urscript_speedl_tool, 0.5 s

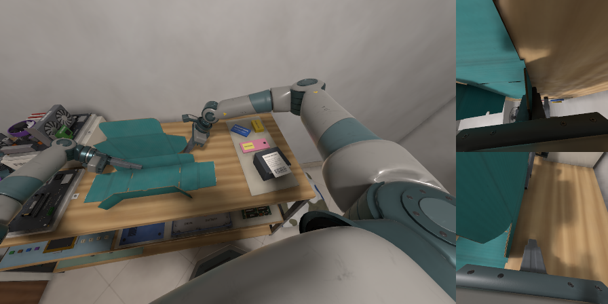R -204 581 483, -55 83 -9, -15 0 99, 0. L -408 583 398, 84 53 8, -15 9 99, 3. Base. Head -24 50. Camera 607, 0 77 64, 100 0 0

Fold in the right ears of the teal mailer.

speedl(in_tool([0.000, 0.000, 0.002, 0.00, 0.00, 0.00]), a=5) # right
rq_move(254) # right
speedl(in_tool([0.007, 0.000, 0.005, 0.00, 0.00, 0.00]), a=5) # left
rq_move(255) # left
set_base([0.000, 0.000, 0.000])
set_head([0.00, 0.00])
